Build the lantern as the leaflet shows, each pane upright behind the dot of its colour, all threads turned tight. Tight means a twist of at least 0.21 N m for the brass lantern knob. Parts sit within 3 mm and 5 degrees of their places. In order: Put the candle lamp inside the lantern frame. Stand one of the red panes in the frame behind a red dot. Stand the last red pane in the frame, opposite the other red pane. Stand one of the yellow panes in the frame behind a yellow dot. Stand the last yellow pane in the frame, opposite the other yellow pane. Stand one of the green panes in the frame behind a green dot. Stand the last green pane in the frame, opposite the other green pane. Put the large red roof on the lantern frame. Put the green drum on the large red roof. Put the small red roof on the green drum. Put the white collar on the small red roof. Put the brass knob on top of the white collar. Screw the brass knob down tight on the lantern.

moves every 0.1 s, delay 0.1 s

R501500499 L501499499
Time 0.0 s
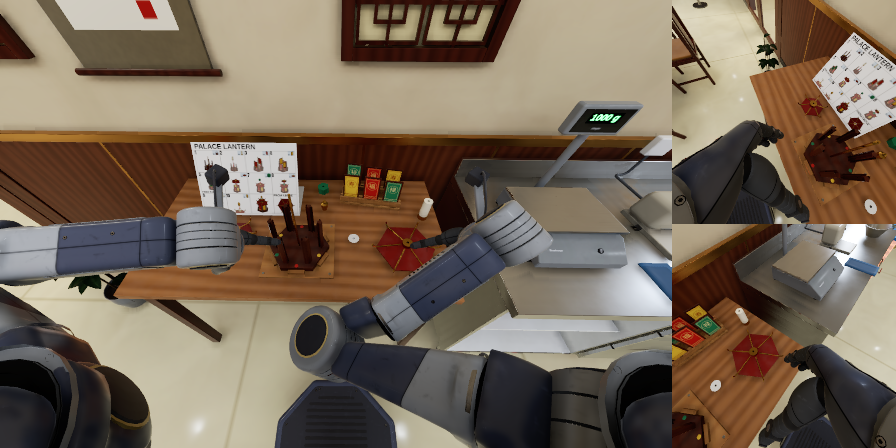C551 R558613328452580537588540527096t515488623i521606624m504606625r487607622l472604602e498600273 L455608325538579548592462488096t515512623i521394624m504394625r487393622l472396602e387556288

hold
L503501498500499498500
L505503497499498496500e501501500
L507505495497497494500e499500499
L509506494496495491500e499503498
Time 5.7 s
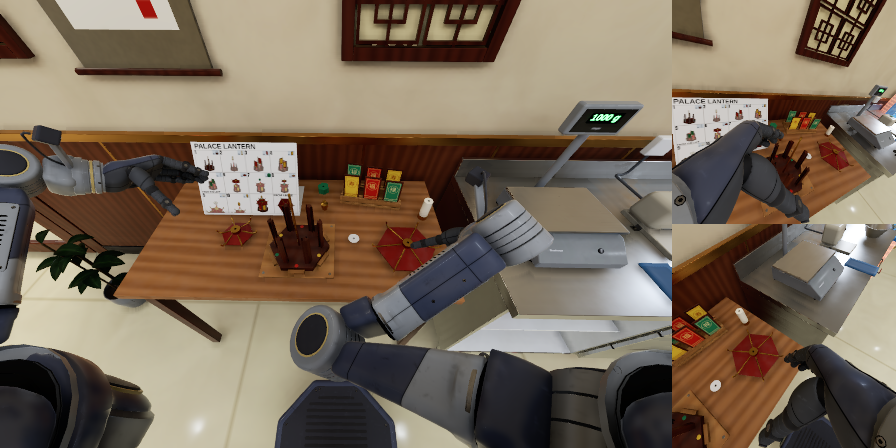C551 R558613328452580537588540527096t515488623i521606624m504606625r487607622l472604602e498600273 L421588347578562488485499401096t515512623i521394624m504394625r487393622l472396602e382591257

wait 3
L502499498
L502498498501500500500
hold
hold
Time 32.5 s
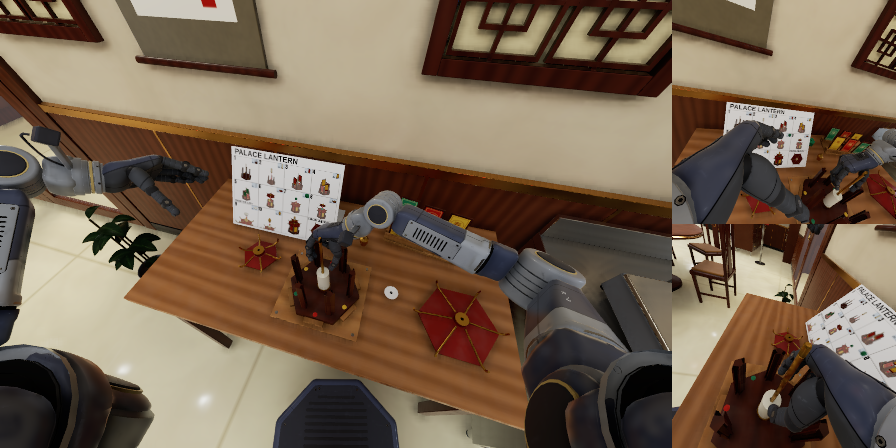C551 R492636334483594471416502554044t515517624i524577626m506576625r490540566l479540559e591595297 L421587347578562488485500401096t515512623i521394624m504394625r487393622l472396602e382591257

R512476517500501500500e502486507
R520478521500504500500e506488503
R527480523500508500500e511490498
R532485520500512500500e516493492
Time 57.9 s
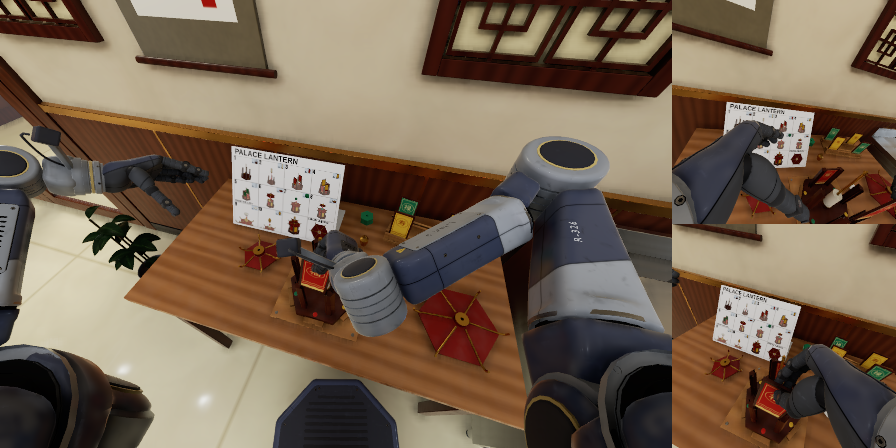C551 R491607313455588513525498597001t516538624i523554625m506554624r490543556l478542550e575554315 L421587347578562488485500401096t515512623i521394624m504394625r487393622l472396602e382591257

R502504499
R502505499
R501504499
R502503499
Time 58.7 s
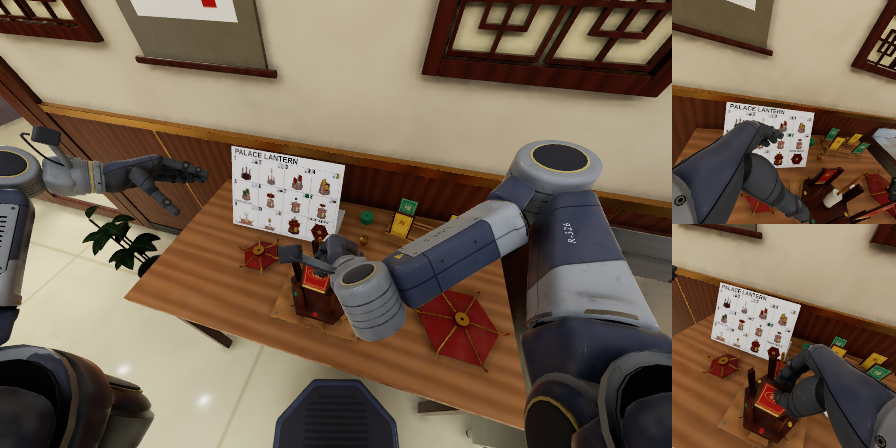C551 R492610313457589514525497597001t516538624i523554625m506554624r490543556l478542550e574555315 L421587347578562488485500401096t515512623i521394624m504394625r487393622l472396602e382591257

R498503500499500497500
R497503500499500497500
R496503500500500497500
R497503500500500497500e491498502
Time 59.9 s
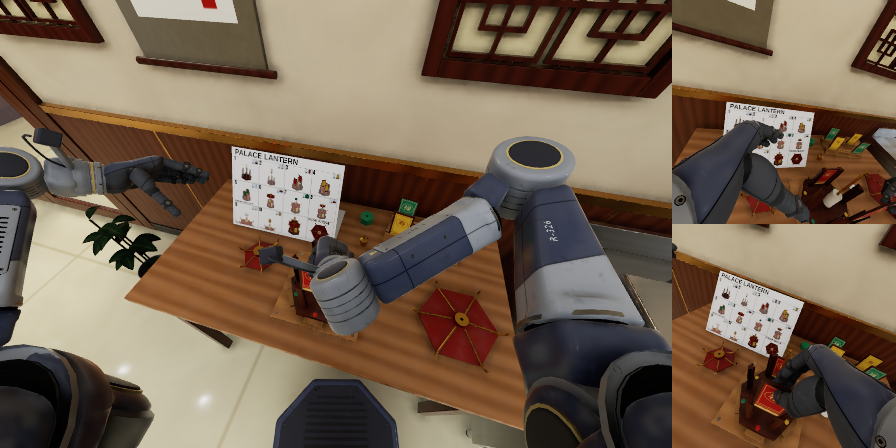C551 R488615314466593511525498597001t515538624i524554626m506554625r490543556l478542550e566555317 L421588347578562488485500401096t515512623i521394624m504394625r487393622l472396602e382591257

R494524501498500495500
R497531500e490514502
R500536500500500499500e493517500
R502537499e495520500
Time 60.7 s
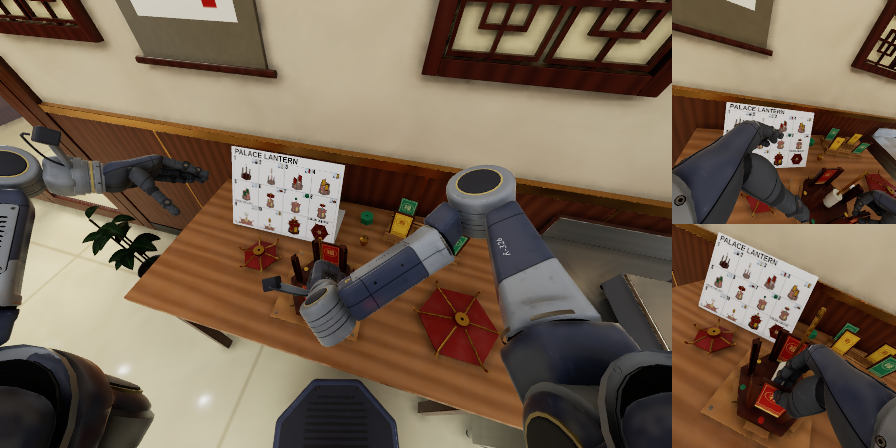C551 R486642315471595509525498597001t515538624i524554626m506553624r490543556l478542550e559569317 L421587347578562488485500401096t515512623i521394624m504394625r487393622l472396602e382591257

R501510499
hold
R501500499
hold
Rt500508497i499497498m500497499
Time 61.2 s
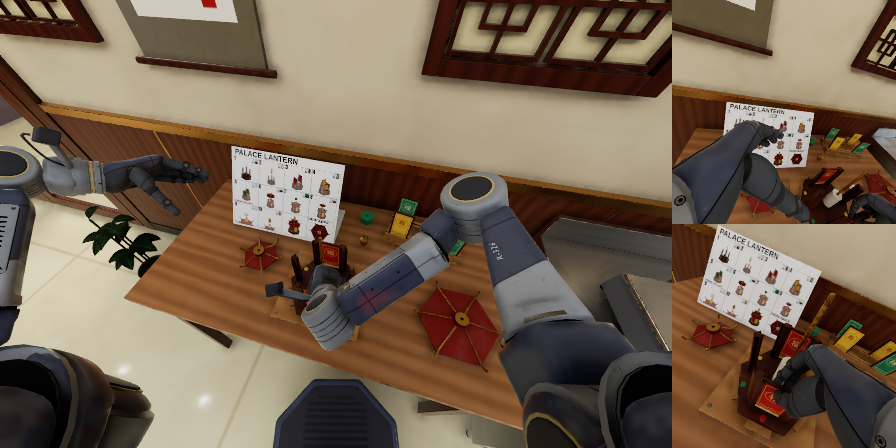C551 R486645315471595509525498597001t515538624i524554625m506554625r490543556l478542550e559571317 L421588347578562488485500401096t515512623i521394624m504394625r487393622l472396602e382591257

Rt500503499i500499499m500499499
Rt500499500i500501500m500501500
Rt500498500i500502500m500502500
R501500499t500497500i500503500m500503500
Rt500496500i500504500m500504500
Rt500494500i500508500m500507500r500498504l500498504
Rt500496500l500499503
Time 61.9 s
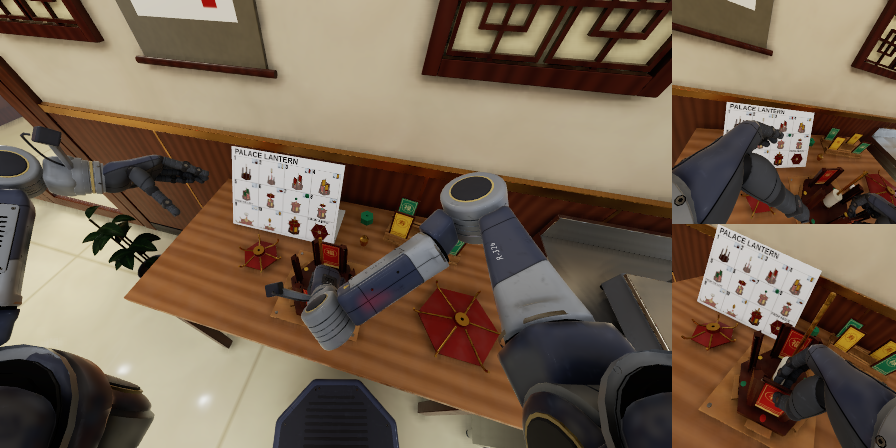C551 R487645315471595509525498597010t515533624i524558625m506558624r490543556l478542551e559571317 L421588347578562488485500401096t515512623i521394624m504394625r487393622l472396602e382591257

Ri499504500m500504501r500498507l501498505
Rr500500504l501499503
R501498499r500500504
R501488499l500500502
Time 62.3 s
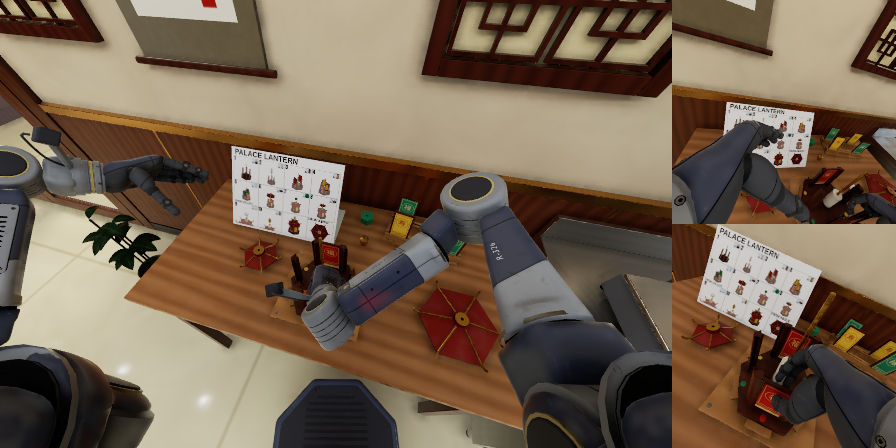C551 R487645315471595509525498597018t515530624i524564625m506563625r490541563l479539556e559571317 L421588347578562488485500401096t515512623i521394624m504394625r487393622l472396602e382591257

R502478499r500500502
R507472501l500500502e511483501
R515471503r500499501e519478500
R528474506500501501500r500499501l501500502e534478496
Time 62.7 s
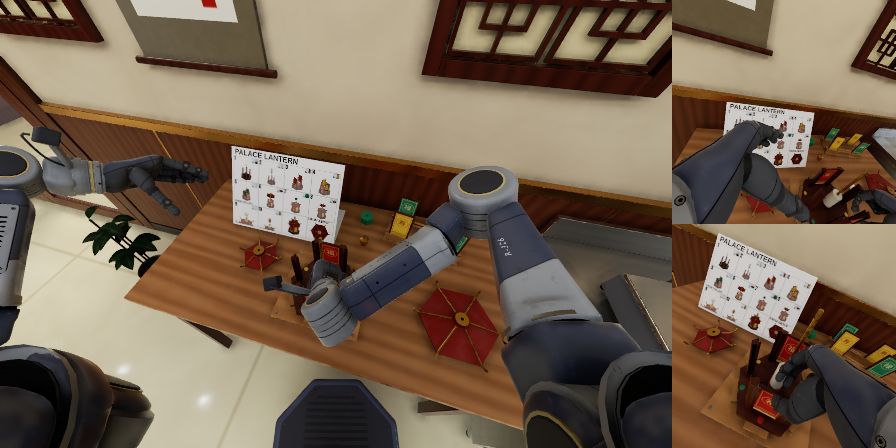C551 R489636315471595509525498597018t515530624i523564625m506563625r490541565l478539558e564564317 L421588347578562488485500401096t515512623i521394624m504394625r487393622l472396602e382591257

R540480509500503501500e546479491 Le500499501
R547485513500503500500e553478485
R549488516500503500500e557478478
R549492518500503500500e555480472
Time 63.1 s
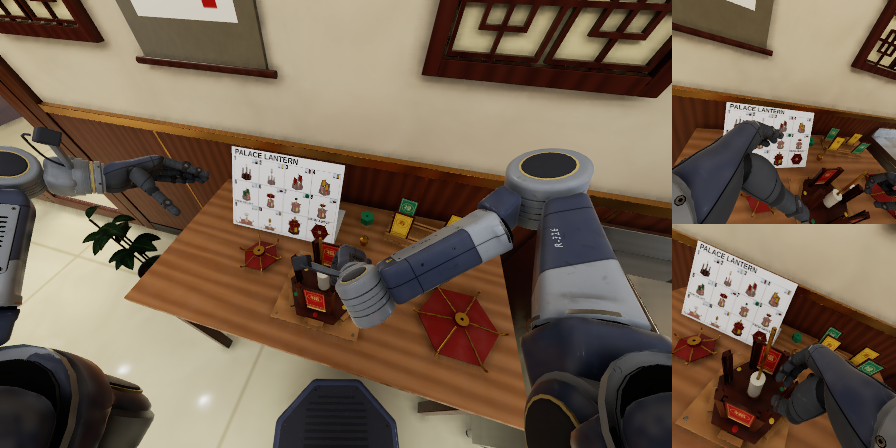C551 R506628320471595510529498596018t515530624i523564625m506563625r490540566l479539560e586555311 L421588347578562488485500401096t515512623i521394624m504394625r487393622l472396602e382592257

R548494520500503500500e552481466
R546495524500503500500e546480464
R544497528500504500500e536483466
R542499532500504500500e527485470
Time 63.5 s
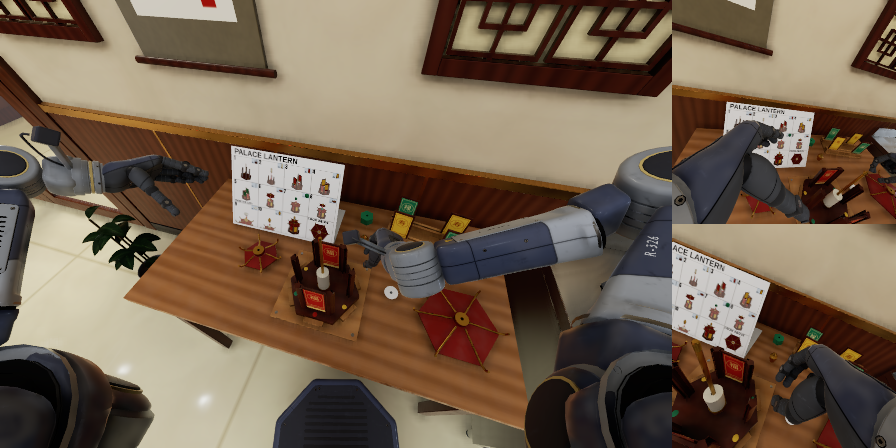C551 R526625331471595511533499594018t515530624i523564625m506563625r490540566l479539560e605546296 L421587347578562488485500401096t515512623i521394624m504394625r487393622l472396602e381591257

R540500534500503500500e520489474
R537502537500503500500
R533503539500503500500e514509486
R530505541500503500500
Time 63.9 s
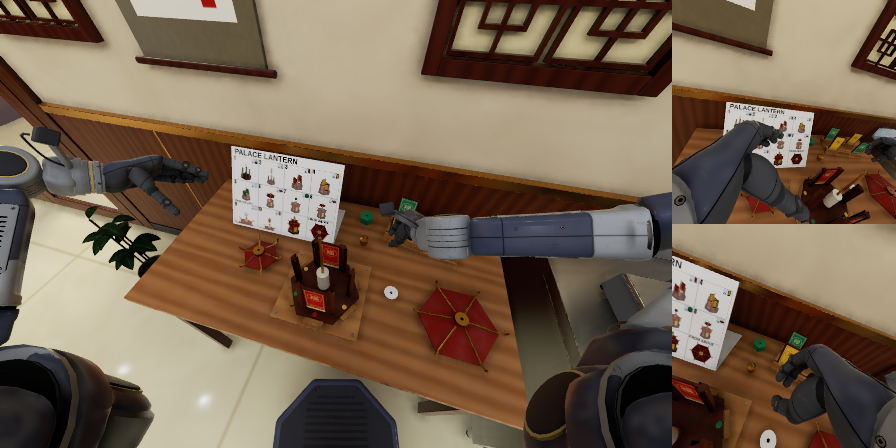C551 R543626347472595512538499593018t515530624i523564625m506563625r490540566l479539560e613545286 L421587347578562488485500401096t515512623i521394624m504394625r487393622l472396602e381591257

R528507543500504501500
R525510544500504501500e495507509
R521512543500503500500e491509514
R518515540501503499500e489512516
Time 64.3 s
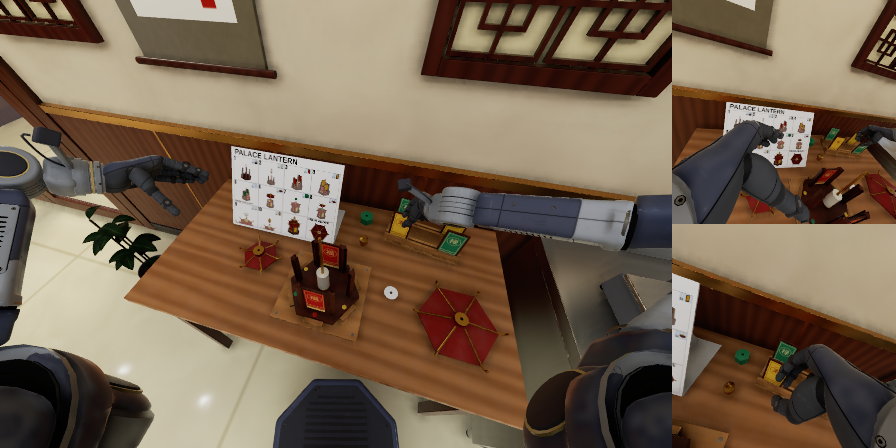C551 R554630366471595513542501591018t515530624i523564625m506563625r490540566l479539560e612549289 L421588347578562488485500401096t515512623i521394624m504394625r487393622l472396602e381591257

R515518534501503500500e488514516
R509518522
R504515510
R501509503
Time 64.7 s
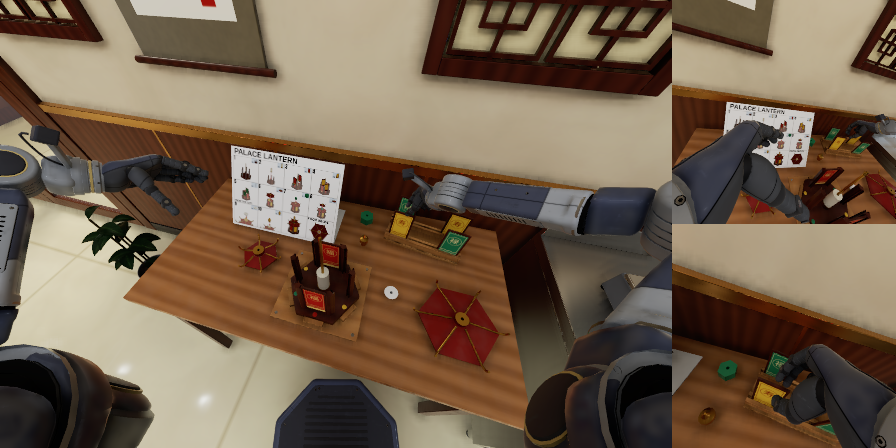C551 R560637378472595514545500589018t515530624i523564625m506563625r490540566l479539560e608554294 L421587347578562488485500401096t515512623i521394624m504394625r487393622l472396602e381591257

R501504500
hold
hold
hold
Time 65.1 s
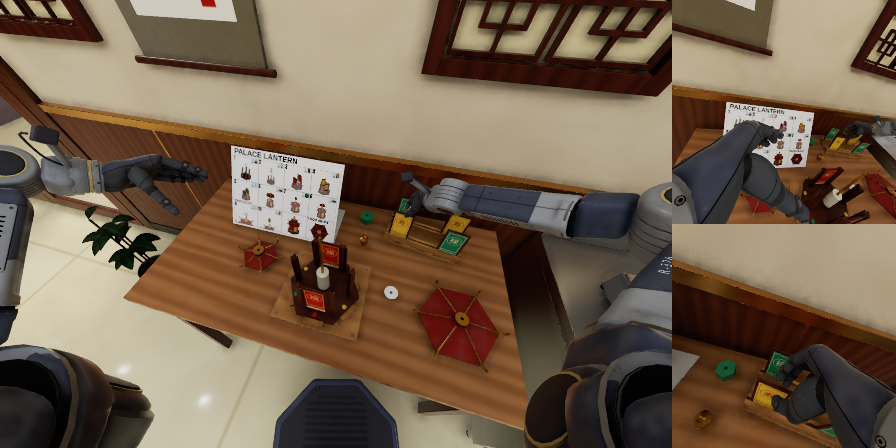C551 R560639379472595514545500589018t515530624i523564625m506563625r490540566l479539560e608555294 L421587347578562488485500401096t515512623i521394624m504394625r487393622l472396602e381591257

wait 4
R500499499
hold
hold
R499506505500499500500
R499512511500498499500
R499516510
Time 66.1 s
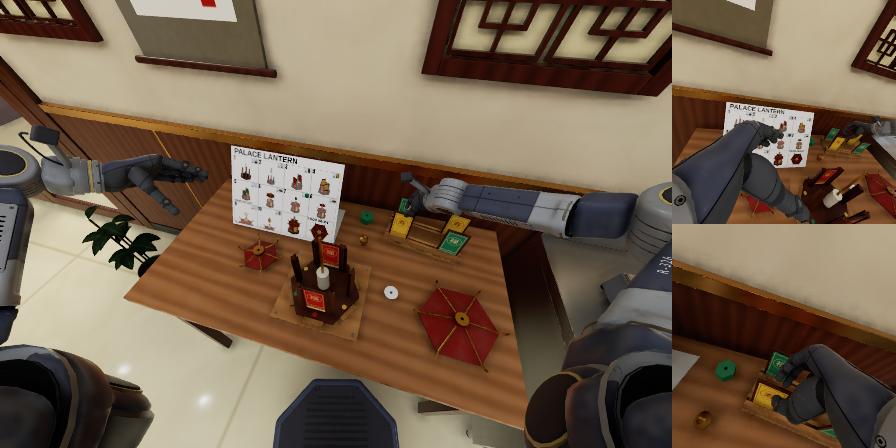C551 R559641381472595514544500590018t515530624i523564625m506563625r490540566l479539560e606557296 L421587347578562488485500401096t515512623i521394624m504394625r487393622l472396602e381591257

R500517505500499500500
R501516501e496510503
R501513499e496507503
R500507499
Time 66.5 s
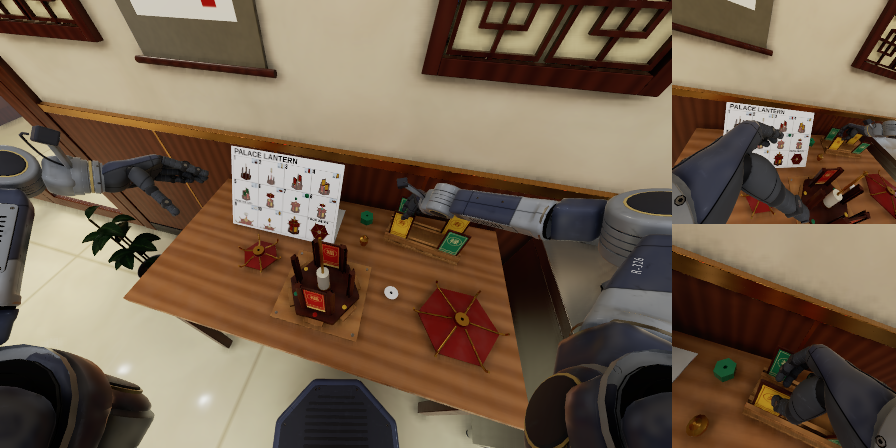C551 R559649383472595513543500590018t515530624i523564625m506563625r490540566l479539560e604563297 L421588346578562488485500401096t515512623i521394624m504394625r487393622l472396602e382591256

R500503499500500500500
hold
hold
hold
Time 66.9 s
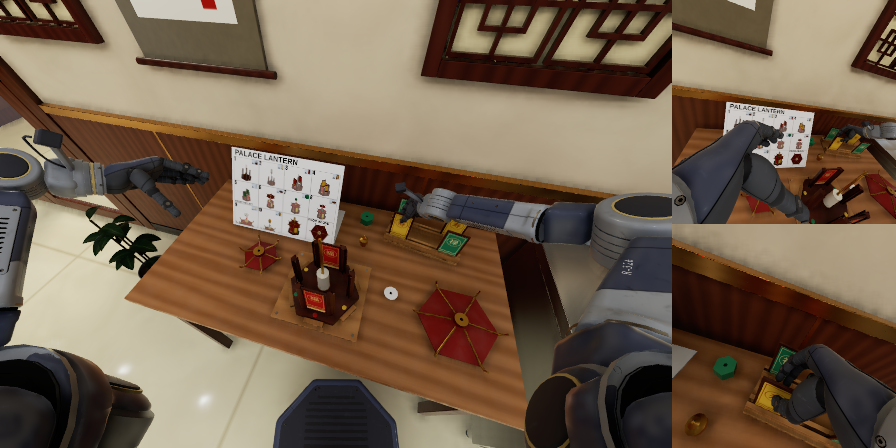C551 R559650383472595513543500590018t515530624i523564625m506563625r490540566l479539560e604564298 L421588347578562488485500401096t515512623i521394624m504394625r487393622l472396602e382591257

Rt500504500i500496500m500495500
hold
R501499499t500504500i500496500m500495500
Rt500504500i500495500m500495500
Rm500495500
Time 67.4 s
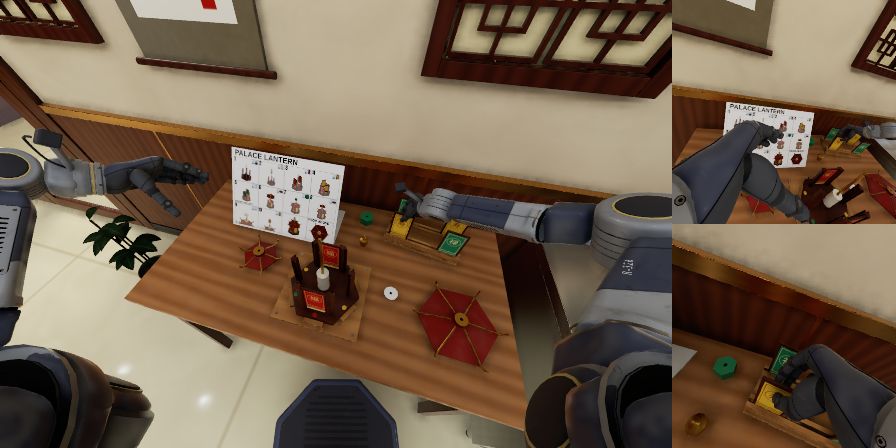C551 R559650384472595513543500590008t515535624i523559625m506557626r490540566l479539560e604563298 L421588347578562488485500401096t515512623i521394624m504394625r487393622l472396602e381591257

Rt500503500i500495500m500494500
Rt499504500i500495500m500495500
Rt500499500i500495500m500500499
Rt500504499i500499499m500497498
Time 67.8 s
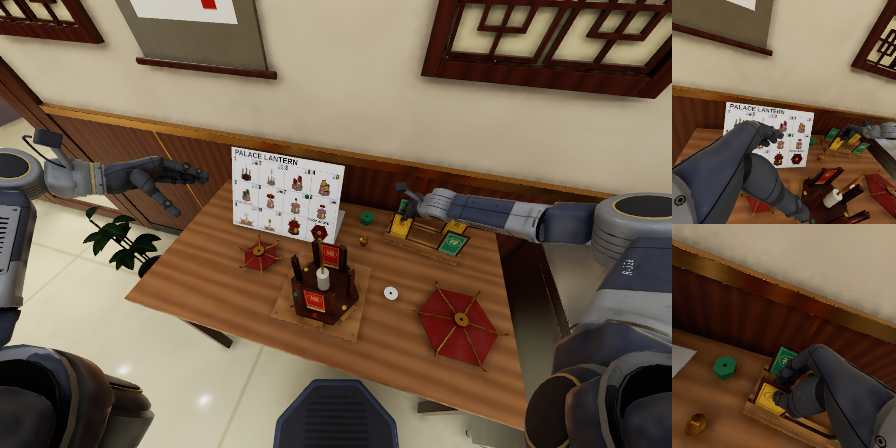C551 R559650384472595513543500590002t515536625i524553626m507553626r490540566l479539560e604563298 L421588347578562488485500401096t515512623i521394624m504394625r487393622l472396602e381591257

Rt501509497i499498498m499495497r500500498l500500498
Rt501515495i499497498m499493497r500500497
Ri499496498r500500497l501500497
R500494499i499495498r500500497
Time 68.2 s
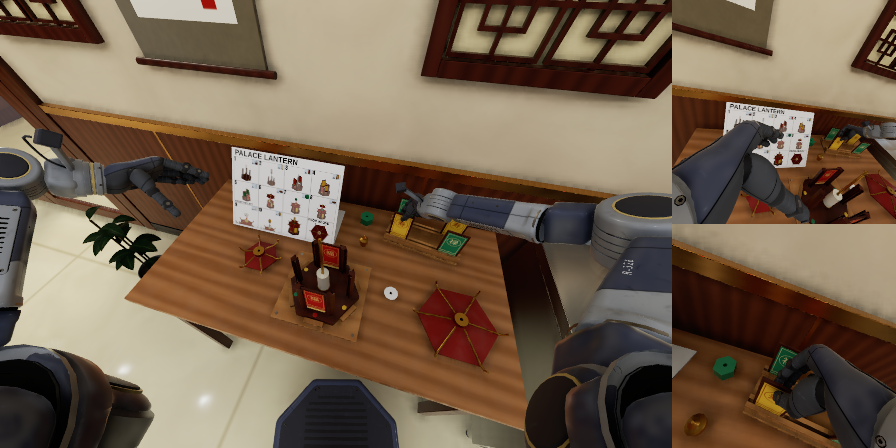C551 R559650384472595513543500590001t515538624i524553625m506553625r490540563l479539557e604563298 L421588347578562488485500401096t515512623i521394624m504394625r487393622l472396602e381591257

R500485499t501512496r500500497l501500498
R500477498r500500497l500500498
R500473498500499500500e501480498
R494470496500496501500r500501497l500500498e501477498
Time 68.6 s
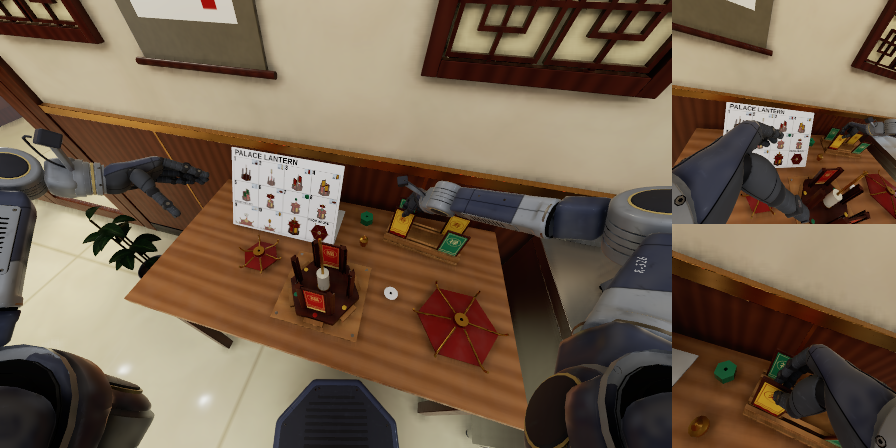C551 R559642383472595513542500591000t515537624i524553625m506552625r490540560l479539555e605557297 L421588346578562488485500401096t515512623i521394624m504394625r487393622l472396602e381591257

R485467492500492501500e501477497
R476466489500488502500r500501498l500501498e501478496
R470468486500484503500e500480496
R466471484500482503500r499501498l500501498e500484496
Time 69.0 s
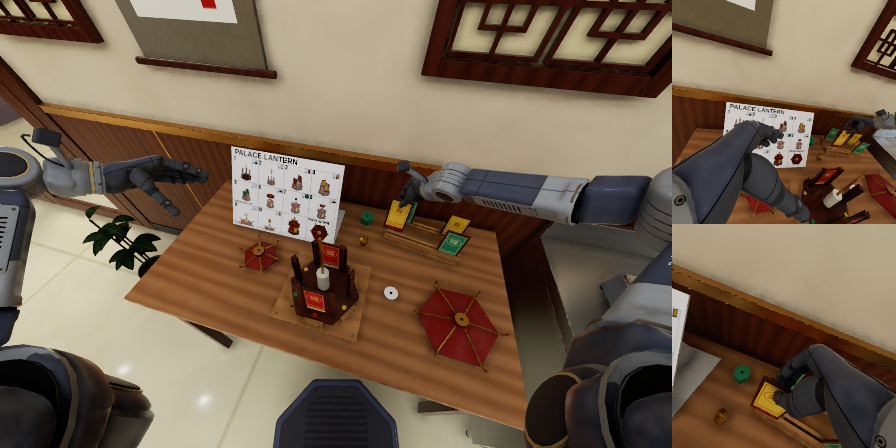C551 R549627379468594508526501597000t515537624i524553625m506552625r490541558l479540553e606547295 L421588347578562488485500401096t515512623i521394624m504394625r487393622l472396602e381591257

R464473483500482503500e498486498
R463476483500482503500
R462477483500481503500r500502499l500501499
R462478482500481503500
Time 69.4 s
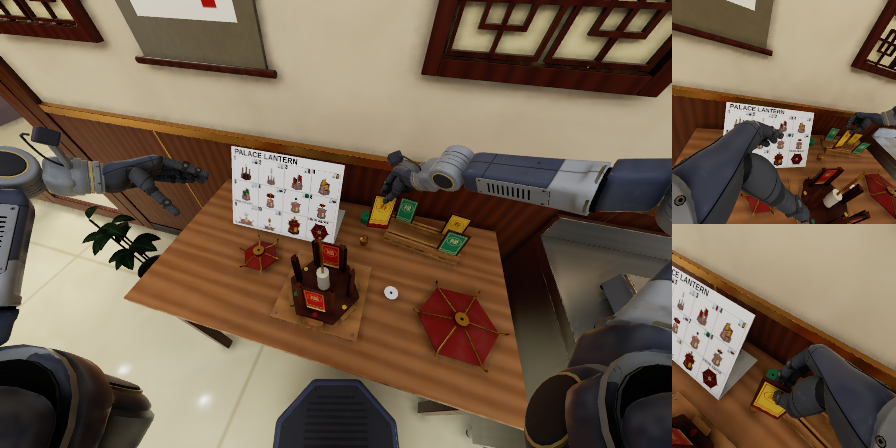C551 R533616372463593498498501600000t515537624i524553625m506552625r490542556l478541551e606543294 L421587347578562488485500401096t515512623i521394624m504394625r487393622l472396602e381591257

R462480482500482503500e497506505
R461482481500482503500e494508508
R460482481500481504500e493513510
R459484481500481504500e491516512
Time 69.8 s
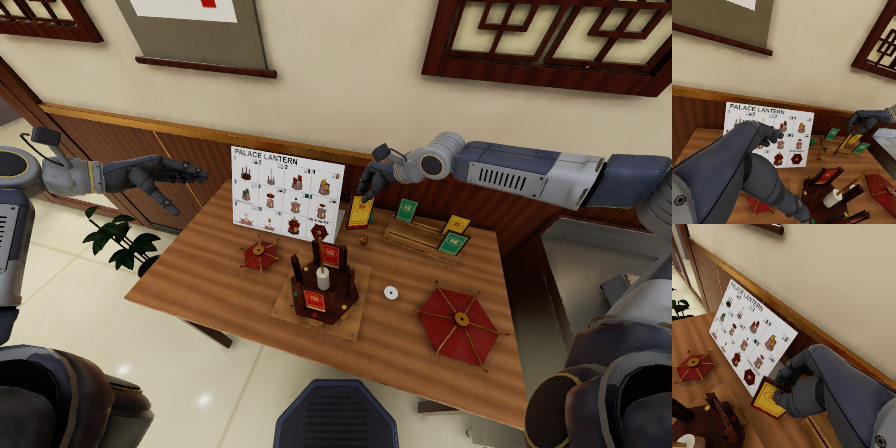C551 R515608364461591488471501596000t515537624i524553625m506552625r490543555l478542551e604546297 L421587347578562488485500401096t515512623i521394624m504394625r487393622l472396602e381591257

R459485482500482503500e486514515
R458488481500482503500e482514517
R458490481500482503500e481517517
R459495481500483503500e479518517
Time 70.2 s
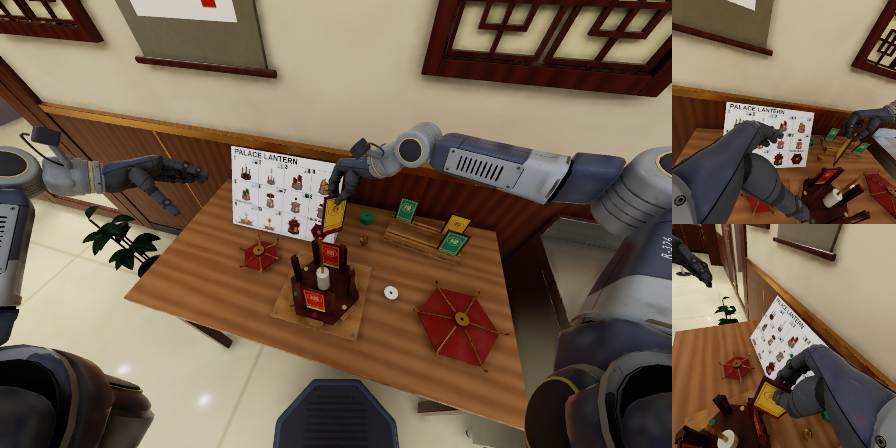C551 R497603356462590477446499584000t515537624i524553625m506552625r490543555l478542551e597552303 L421587347578562488485500401096t515512623i521394624m504394625r487393622l472396602e381591257

R461500481500484503500e476517517
R469507485500488502500e478515514
R482512491500494501500e488512507
R493511495500497501500
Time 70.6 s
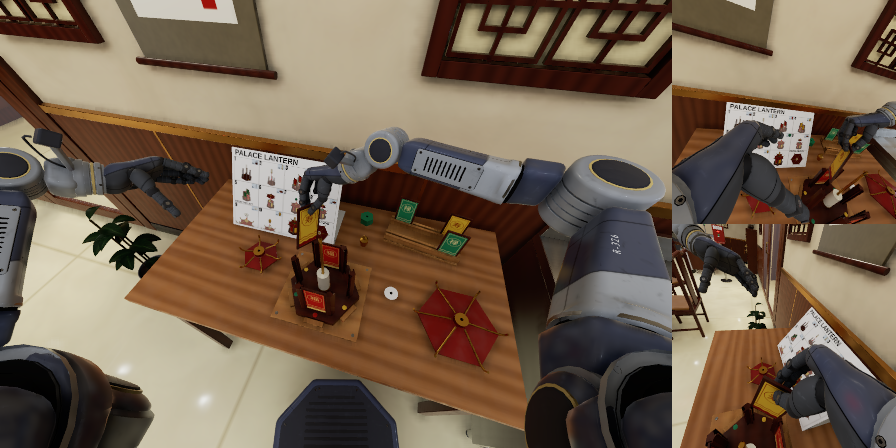C551 R483605350465589470432498573000t515537624i524553625m506552625r490543555l478542551e589558309 L421588347578562488485500401096t515512623i521394624m504394625r487393622l472396602e382591257

R498506497
hold
hold
hold
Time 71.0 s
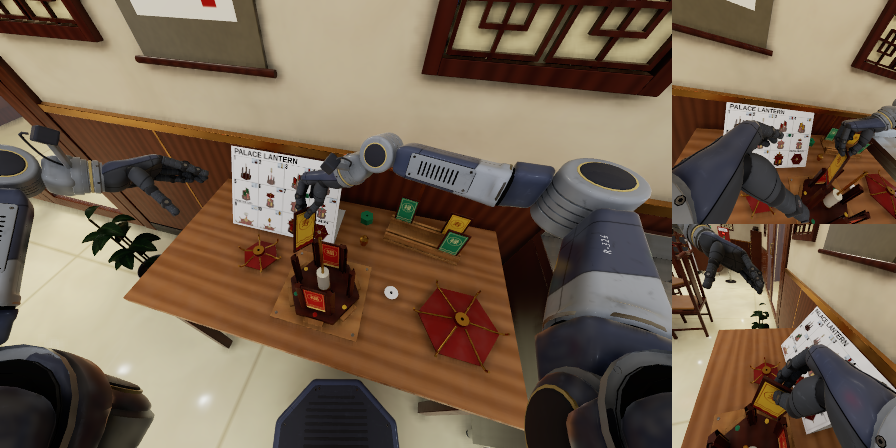C551 R482607349464588470431497572000t515537624i524553625m506552625r490543555l478542551e588559309 L421587346578562488485500401096t515512623i521394624m504394625r487393622l472396602e381591257

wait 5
R502500499
hold
hold
hold
R500500499501499500500
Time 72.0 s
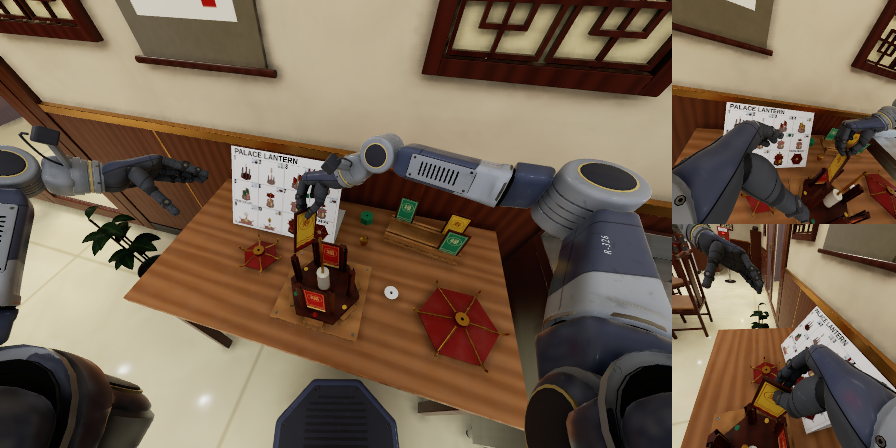C551 R482607349464588470431497572000t515537624i524553625m506552625r490543555l478542551e589559309 L421587347578562488485500401096t515512623i521394624m504394625r487393622l472396602e381591257

R499502499503498500500
R499503500503498500500
R500504500502499500500
R501504499
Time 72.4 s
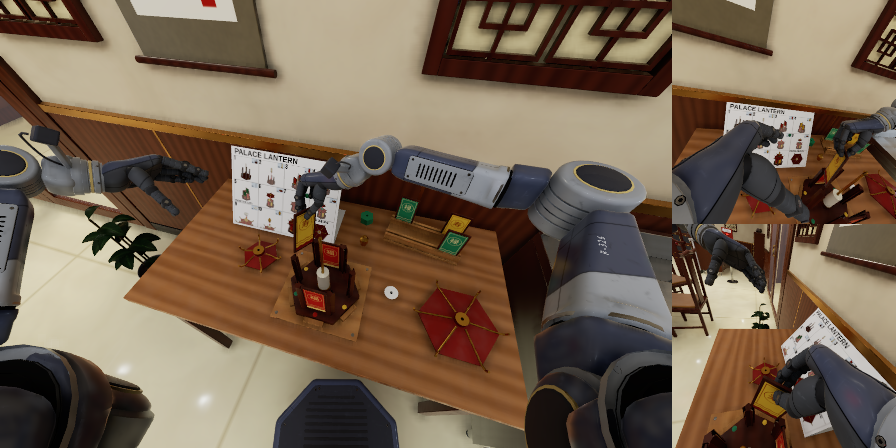C551 R482608350465589472429495570000t515537624i524553625m506552625r490543555l478542551e588560309 L421587347578562488485500401096t515512623i521394624m504394625r487393622l472396602e381591257

R501505499i499496499m500493497
R502504499
R502502500
R503501500501500499500
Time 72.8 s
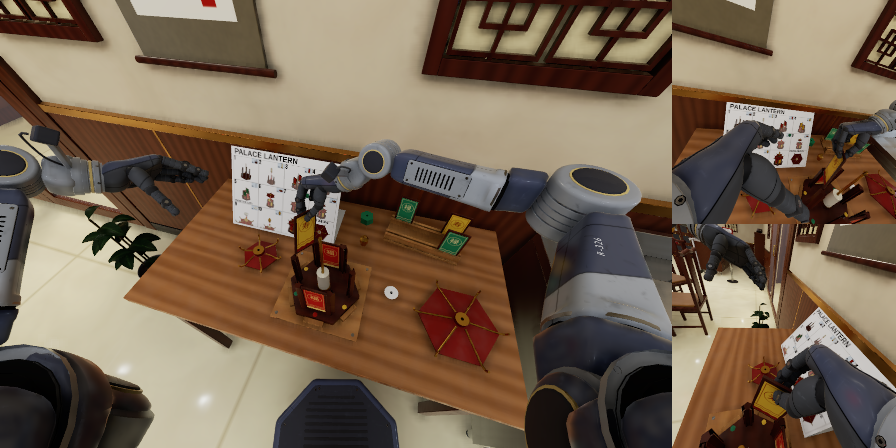C551 R482610350465590472429495570001t516537624i524554625m507552625r490543555l478542551e588561309 L421587347578562488485500401096t515512623i521394624m504394625r487393622l472396602e381591257

hold
R501500498502500499500
R499502497502500498500
R498503496502500497500
